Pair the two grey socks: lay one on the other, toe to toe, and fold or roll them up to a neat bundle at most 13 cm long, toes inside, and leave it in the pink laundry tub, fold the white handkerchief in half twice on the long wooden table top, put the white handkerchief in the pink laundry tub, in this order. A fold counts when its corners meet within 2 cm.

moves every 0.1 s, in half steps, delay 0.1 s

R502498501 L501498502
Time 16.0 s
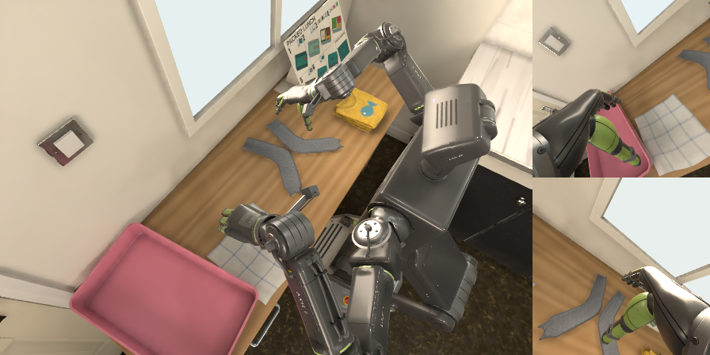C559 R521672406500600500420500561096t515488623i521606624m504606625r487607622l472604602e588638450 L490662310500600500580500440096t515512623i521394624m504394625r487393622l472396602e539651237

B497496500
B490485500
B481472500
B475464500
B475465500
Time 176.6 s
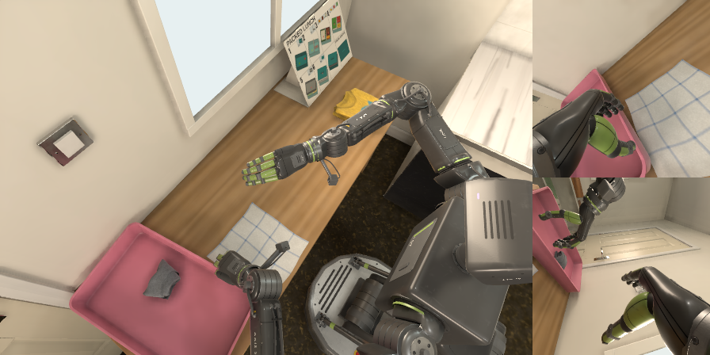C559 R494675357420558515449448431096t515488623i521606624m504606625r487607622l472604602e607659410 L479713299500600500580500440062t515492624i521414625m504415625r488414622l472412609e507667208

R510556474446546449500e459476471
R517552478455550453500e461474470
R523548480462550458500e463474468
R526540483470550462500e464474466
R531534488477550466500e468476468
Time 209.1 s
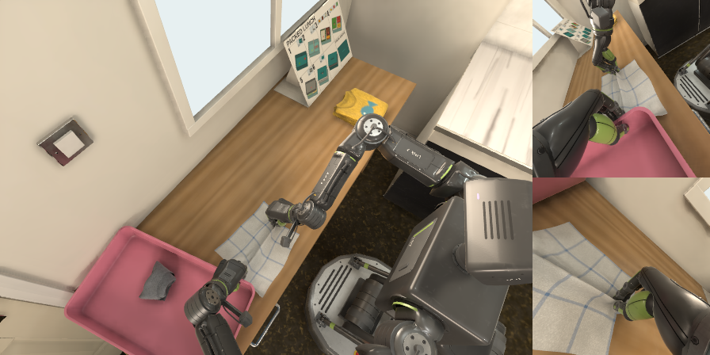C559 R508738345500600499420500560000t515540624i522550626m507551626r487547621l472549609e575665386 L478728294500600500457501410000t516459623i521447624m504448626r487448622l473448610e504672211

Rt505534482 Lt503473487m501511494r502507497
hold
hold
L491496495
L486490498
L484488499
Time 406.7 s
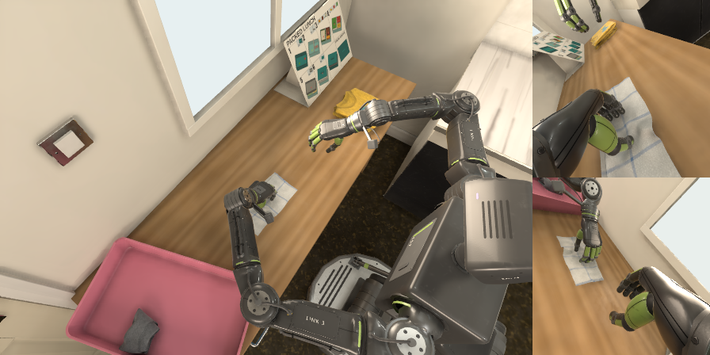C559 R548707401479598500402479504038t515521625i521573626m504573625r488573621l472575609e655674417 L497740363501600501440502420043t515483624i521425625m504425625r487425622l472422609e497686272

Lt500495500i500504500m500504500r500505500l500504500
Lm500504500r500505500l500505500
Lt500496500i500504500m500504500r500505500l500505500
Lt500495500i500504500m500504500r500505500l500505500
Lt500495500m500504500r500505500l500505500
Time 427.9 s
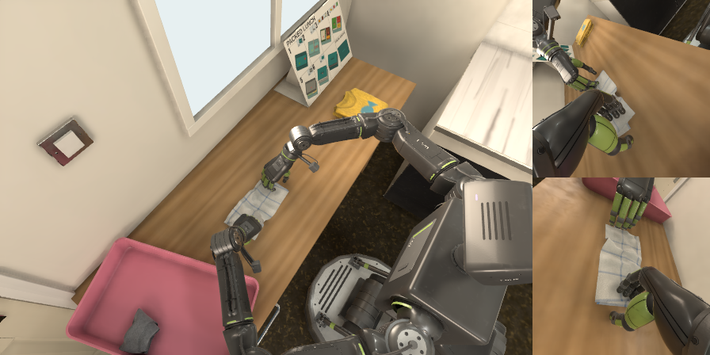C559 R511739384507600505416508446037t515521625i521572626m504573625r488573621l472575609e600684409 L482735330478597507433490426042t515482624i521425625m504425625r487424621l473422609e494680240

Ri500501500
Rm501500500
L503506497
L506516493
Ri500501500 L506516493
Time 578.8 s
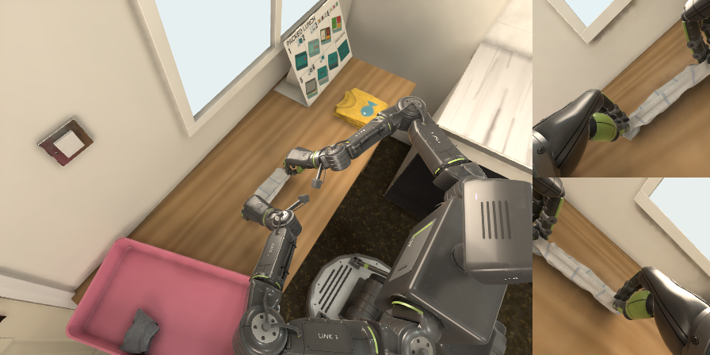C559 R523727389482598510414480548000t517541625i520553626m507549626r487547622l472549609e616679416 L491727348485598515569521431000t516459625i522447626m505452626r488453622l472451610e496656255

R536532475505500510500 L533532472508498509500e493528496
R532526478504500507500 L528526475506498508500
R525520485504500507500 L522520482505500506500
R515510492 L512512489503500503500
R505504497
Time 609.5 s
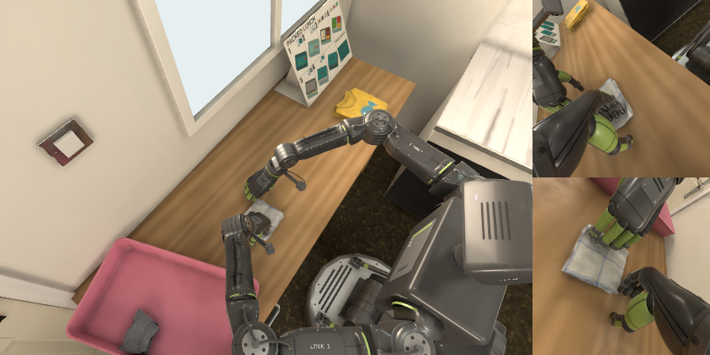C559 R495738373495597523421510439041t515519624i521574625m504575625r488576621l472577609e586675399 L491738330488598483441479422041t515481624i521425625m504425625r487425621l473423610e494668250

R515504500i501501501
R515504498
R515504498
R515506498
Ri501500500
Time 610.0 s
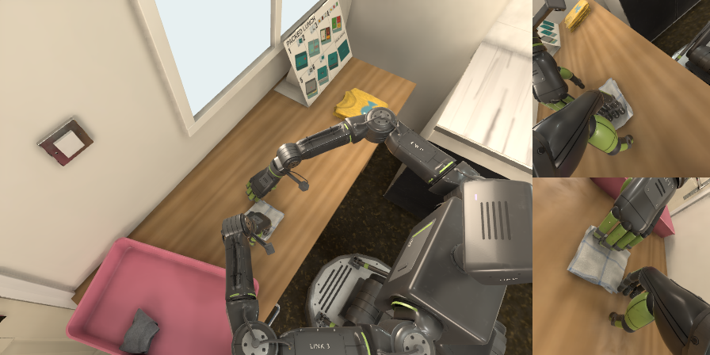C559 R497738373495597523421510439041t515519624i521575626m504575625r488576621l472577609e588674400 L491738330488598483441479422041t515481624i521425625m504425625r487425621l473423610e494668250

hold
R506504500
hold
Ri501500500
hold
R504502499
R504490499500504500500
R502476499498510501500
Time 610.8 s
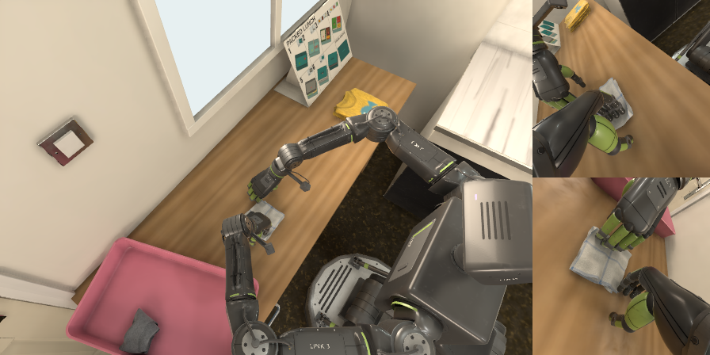C559 R498738373495597523421510440041t515519624i521575626m504575625r488576621l472577609e588674401 L491738330488598483441479422041t515481624i521425625m504425625r487425621l473423610e494668250

R499476498495520503500
R497488495494526505500i499500500e499480498
R499496496497518503500
hold
hold
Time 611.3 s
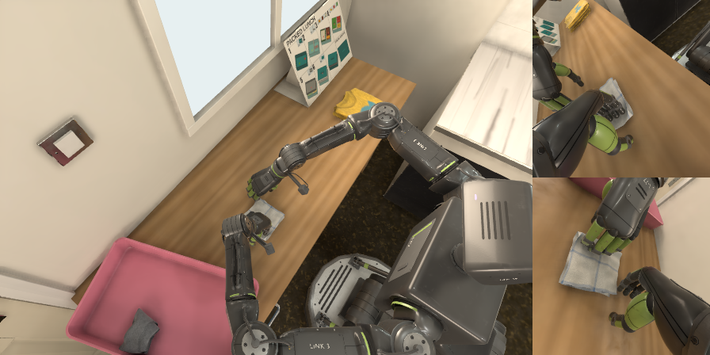C559 R497734372496598520412506453041t515519624i521575626m504575625r488576621l472577609e589670401 L491738330488598483441479422041t515481624i521425625m504425625r487425621l473423610e494668250

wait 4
R504498501
hold
hold
hold
R499498498495516503500t500511500i500488500m500488500r500489500l500489500
R497498495492530506500t500506499i500496499m500498499r500494500l500494500
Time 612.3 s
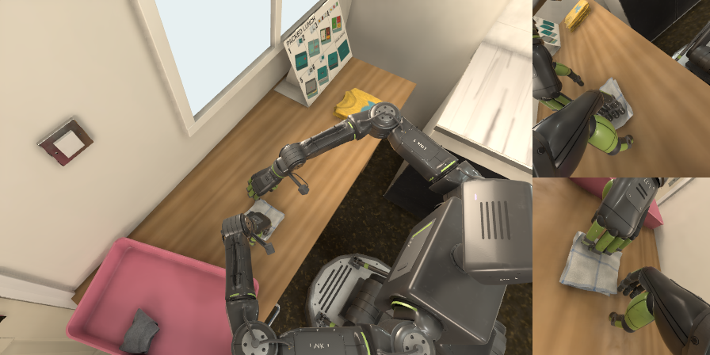C559 R498735372496598520412507453041t515519624i521575626m504575625r488576621l472577609e589670401 L491738330488598483441479422041t515481624i521425625m504425625r487425621l473423610e494668250

R495496494492534506500t500503500i500496500m500497500r500497500l500498500
R495496494494536507500t500503500i500495500m500495500r500495500l501496500
R497498495494536507500t500502500i500496500m500496500r500496500
R497498495492534506500t500503500i500495500m500495500r500495500
R497496495492534506500m500499500e493496494
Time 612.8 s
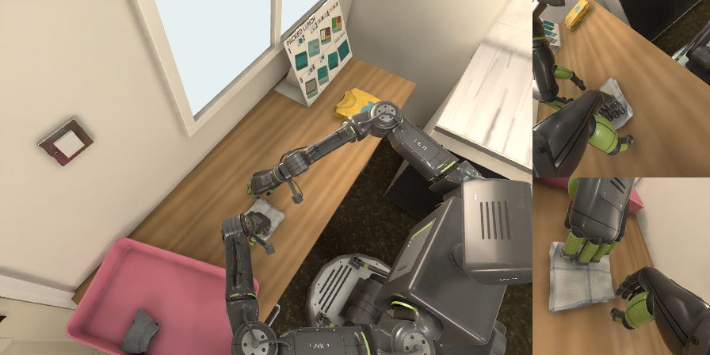C559 R496735371497599514402499482024t515527624i521565626m504566625r487566621l473568610e588668400 L491738330488598483441479422041t515481624i521425625m504425625r487425621l473423610e494668250

R497498495494532507500t501512497i500493498m500497499r500499500
R497496495494528505500t500502500i500499500m500499500
R499498496495522503500t500506499i500497499m500498500
R501498498t499495502i500503501m500501501
R502498501499502502500t499497501m499500500
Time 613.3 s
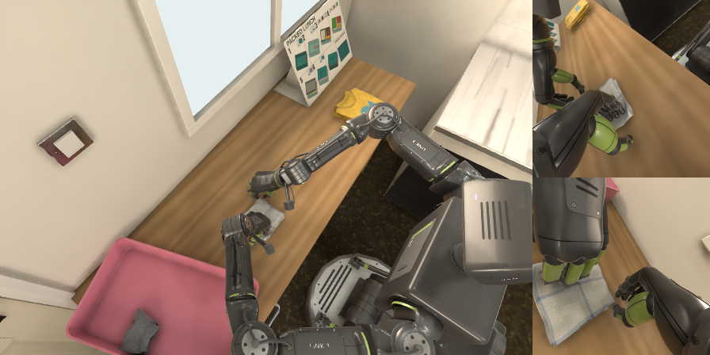C559 R495734369496599509401495510014t516533623i521561625m504563625r487564621l473566610e586668399 L491738330488598483441479422041t515481624i521425625m504425625r487425621l473423610e494668250

hold
Rt500499500
hold
R501500498500490500500m501500500
R499502498500478500500
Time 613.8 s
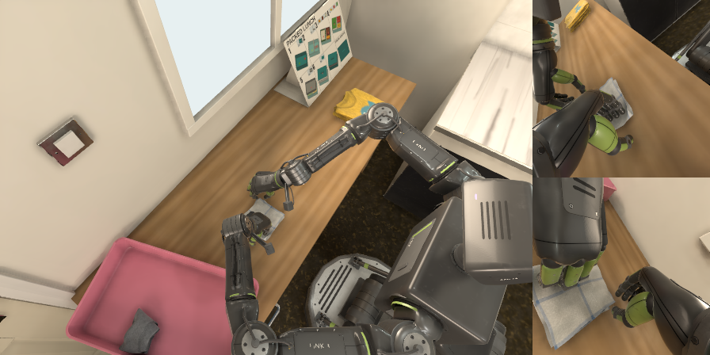C559 R495734369495599509401494510018t515530624i521563625m503563625r487564621l473566610e586668399 L491738330488598483441479422041t515481624i521425625m504425625r487425621l473423610e494668250

R498504499499474502500e508502507
R498504499499472502500
R498506499499474502500
R500512500499480502500
R502514501500488500500
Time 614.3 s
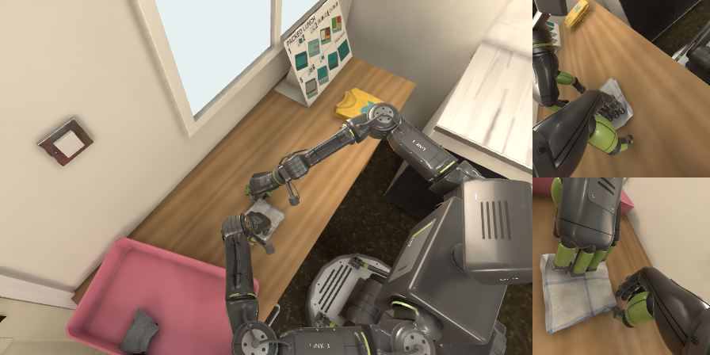C559 R493737369492599507401493486018t515530624i521563625m504563625r487564621l473566610e588670400 L491738330488598483441479422041t515481624i521425625m504425625r487425621l473423610e494668250

R502516499
R502512499
R502508501
hold
hold
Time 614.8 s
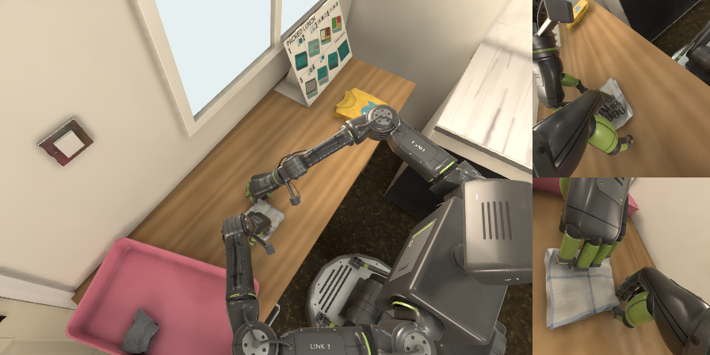C559 R493739369492599507402493482018t514530624i521563625m504563625r487564621l473566610e588672400 L492738330488598483441479422041t515481624i521425625m504425625r487425621l473423610e494668250

hold
Rt501504500i500495500m500495500r500495500l500495500
hold
Ri500495500m500495500r500495500l500495500
Rt500505500
hold
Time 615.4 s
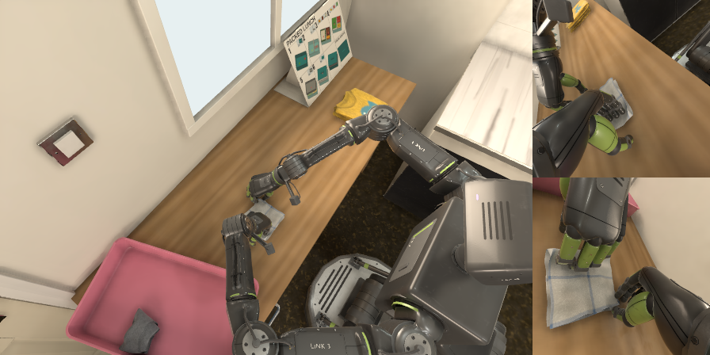C559 R493739369492599507402494482013t515531624i521558626m504559625r487559621l473561610e588672400 L492738330488598483441479422041t515481624i521425625m504425625r487425621l473423610e494668250

Rt501506499i500496499m500499500r500494500l500493500
Rt502517495i500490497m500495499r500493500l500493500
Rt503524491i499487495m500493497r500494500
Rt502517494i499492497m500495498l500497499
R502502499t501505499i500497499m500499500r500498500l500498500 L502498499
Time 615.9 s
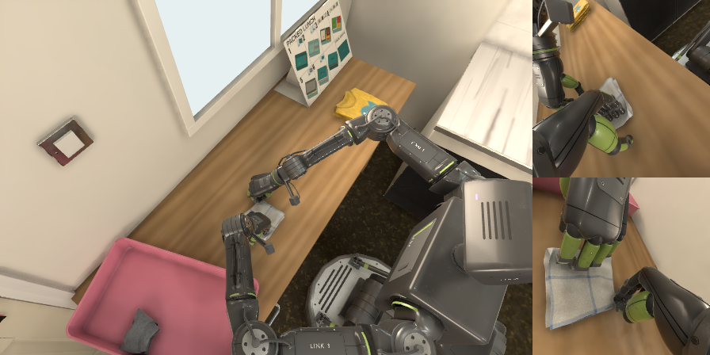C559 R493739369492599507402493482000t514544621i521550623m504552623r487551622l473553610e587672400 L491738330488598483441479422041t515481624i521425625m504425625r487425621l473423610e494668250

R500502500t502501500i500498500
R498502499t502499500i500499500r500498500l500498500
R498502499t502498501r500498500
R498502499t502498501i500500501m500501501
Rt501498501i500501501
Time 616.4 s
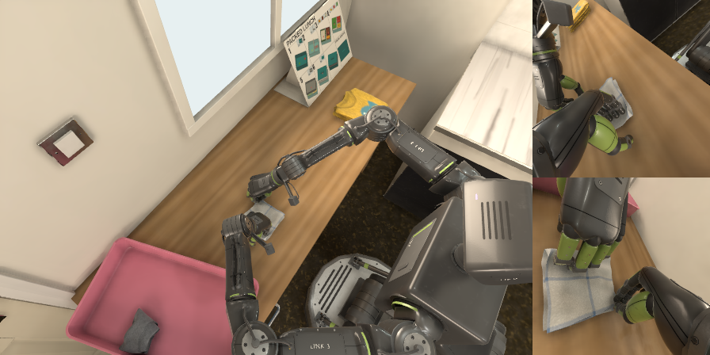C559 R492739369492599507402493482000t514540623i521550624m504552624r487549622l472551609e587672400 L491738330488598483441479422041t515481624i521425625m504425625r487425621l473423610e494668250

Rt501498501
R502504499l500499500
hold
Rr500499500
hold
Rt501498501
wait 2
R502502501t501497501i500502501m500501501r500502500l500501500
R502500501t501494501i500507501m500505501r500508501l499506500
R504496499t501491501i500512501m500510500r500512501l499515501
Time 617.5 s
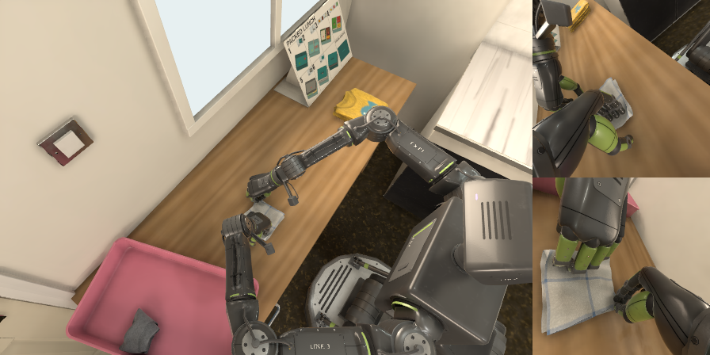C559 R492739369492599507402493482000t514539624i521551625m504554626r487548622l472550609e587672399 L491738330488598483441479422041t515481624i521425625m504425625r487425621l473423610e494668250

R504494499t501491501i500513501m500510500r500516501l501512500
R502492501t501492501i500509500r500510500l501510500
R502490501t501495500m500503500r500506499l501506499
R502484499t500498500i500501500 Lm500500501
R502476501t500500499 Li500500501
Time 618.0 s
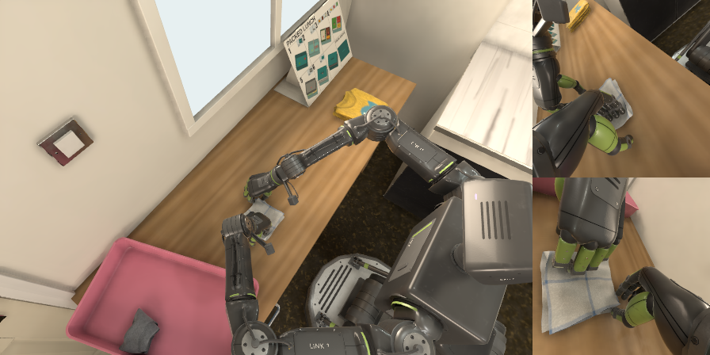C559 R492738369492599507402494482022t515528625i521565626m504565626r487565622l473566609e587672399 L491738330488598483441479422041t515481624i521425625m504425625r487425621l473423610e494668250

R501470511t500501500
R501470519
R502480515
hold
hold
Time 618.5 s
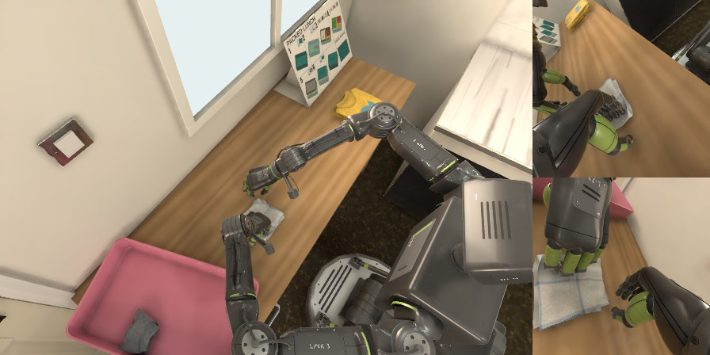C559 R492732371492599507402494482021t515529625i521565626m504565625r487565622l473568609e588669400 L491738330488598484441479422041t515481624i521425626m504425626r487425621l473423610e494668250

Li500500499
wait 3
R500494506502496507500e505496504
R500490513502492513500
R501488519503490518500
R500486523504486522500
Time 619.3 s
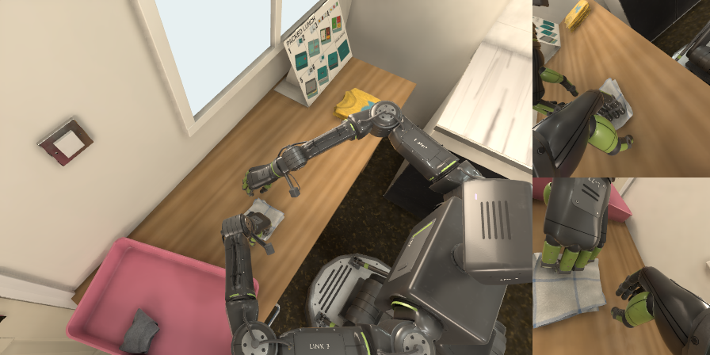C559 R491731373487599508403489479021t515529625i521565626m504565625r487565622l473568609e590668402 L491738330488598484441479422041t515481624i521425625m504425625r487425621l473423610e494668250

R498482529507484527500
R497482530506484529500
R498484529506482529500 Lm500499499
R495484530506482529500
R496488526505484526500
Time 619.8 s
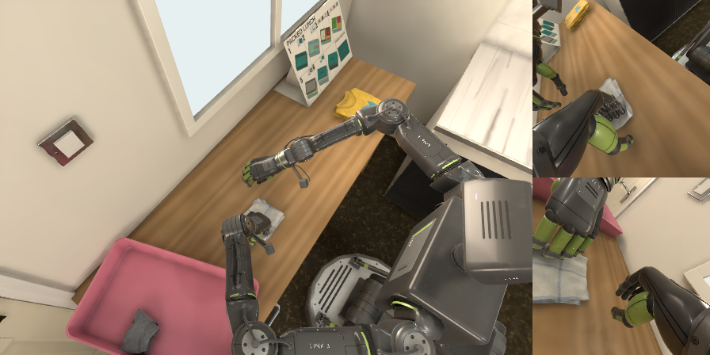C559 R489727380462592509412468464021t515529625i521565626m504565625r487565622l473568609e598673408 L491738330488598483441479422041t515481624i521425625m504425625r487425621l473423610e494668250

R499494525505484524500
R496498522506486523500 Lm500501500
R493500523506488523500
R498508522504486520500
R500510527506486523500
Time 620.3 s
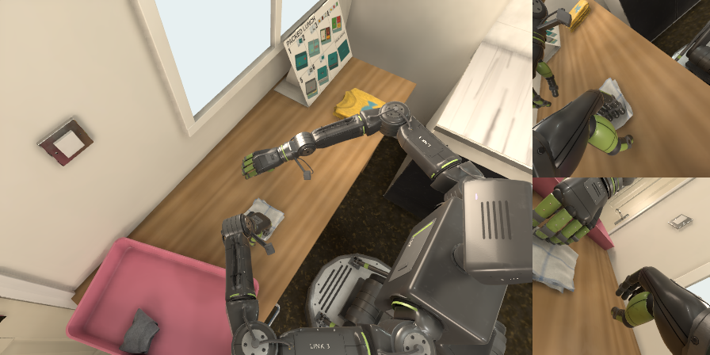C559 R486725387441581507428451451021t515529625i521565626m504565625r487565622l473568609e603682410 L491738330488598483441479422041t515481624i521425625m504425625r487425621l473423610e494668250

R498512529507484527500 Lm500500501
R495514530507484527500
R496514528507486527500
R497510524507488525500
R498508520506488521500
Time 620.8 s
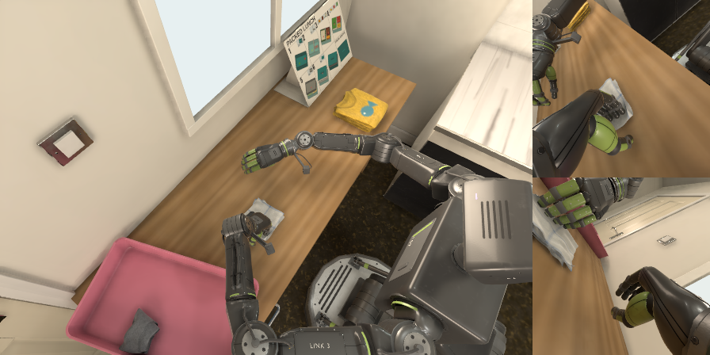C559 R484729394424565500448440440021t515529625i521565626m504565625r487565622l473568609e606712402 L491738330488598483441479422041t515481624i521425625m504425625r487425621l473423610e494668250

R497506516504490516500
R497504512503494511500
R498502506502496507500
hold
R502498501502500501500
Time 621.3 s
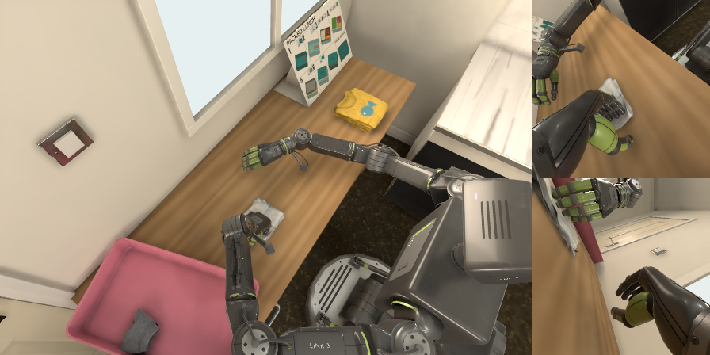C559 R483730398416555496461436434021t515529625i521565626m504565625r487565622l473568609e602718396 L491738330488598483441479422041t515481624i521425625m504425625r487425621l473423610e494668250

Lm500499500
hold
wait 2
R501496498
hold
hold
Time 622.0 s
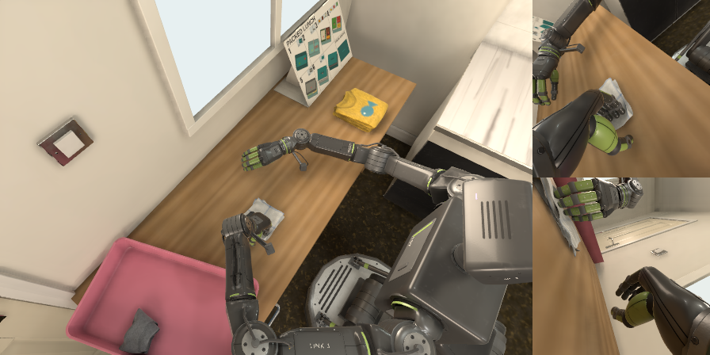C559 R483730399416555496461436434021t515529625i521565626m504565625r487565622l473568609e602718396 L491738330488598483441479422041t515481624i521425625m504425625r487425621l473423610e494668250

hold
R504498501497500503500
R506500502494500507500
R506504502495500509500
R506502502496500507500
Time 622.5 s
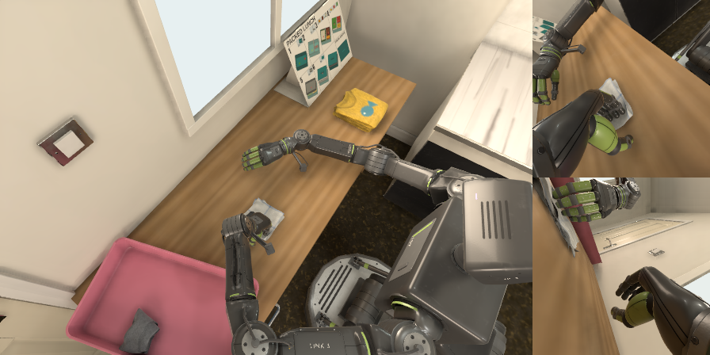C559 R483731399415552495463433435021t515529625i521565626m504565625r487565622l473568609e602719395 L491738330488598483441479422041t515481624i521425625m504425625r487425621l473423610e494668250

R504500501497500503500
hold
hold
R508496486500494500500
R513496470500488500500
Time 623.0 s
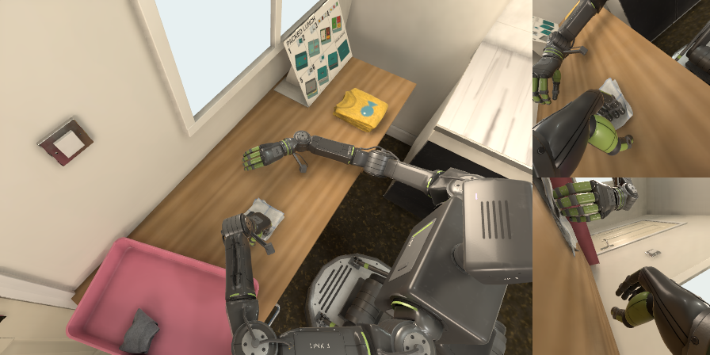C559 R483731399413550493465431436021t515529625i521565626m504565625r487565622l473568609e602721394 L491738330488598483441479422041t515481624i521425625m504425625r487425621l473423610e494668250

R519496458500482500500
R520494452500480500500e505500506
R520494454500480500500e505498506
R518496460500482500500
R515496465499486502500
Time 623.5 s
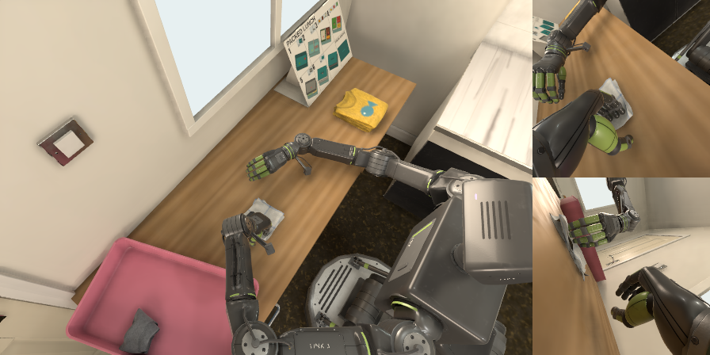C559 R488730387416550479476431431021t515529625i521565626m504565625r487565622l473568609e604721395 L491738330488598483441479422041t515481624i521425625m504425625r487425621l473423610e494668250

R510496472500488500500
R506496485
hold
hold
hold
R502492499502502494500t500490500i500510500m500510500r500510500l500510500 L502494501
